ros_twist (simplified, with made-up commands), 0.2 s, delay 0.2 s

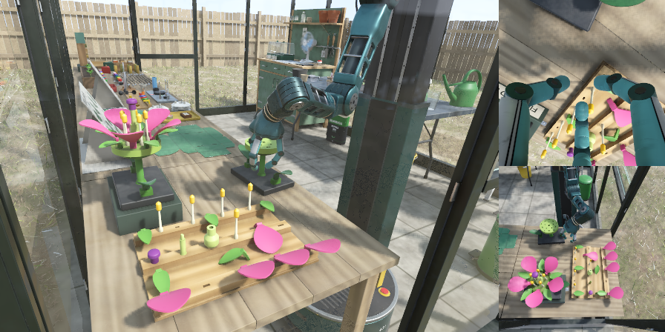R 490 -9 149, 7 -13 -99, 7 99 -13, 36, tips 0 -26 153, 23 13 153, -23 13 153. Base. Camera 992 646 509, -53 -74 -41, -83 56 4

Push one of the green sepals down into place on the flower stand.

twist: {linear: {x: 0.009, y: 0.036, z: -0.009}, angular: {x: -0.04, y: 0.00, z: -0.01}}
gripper: {position: 0.036}
thumb: {thumb_x: 0.000, thumb_y: 0.000, thumb_z: 0.000}
index: {index_x: 0.000, index_y: 0.000, index_z: 0.000}
middle: {middle_x: 0.000, middle_y: 0.000, middle_z: 0.000}
cmd_vel: {linear: {x: 0.000, y: 0.000}, angular: {z: 0.00}}
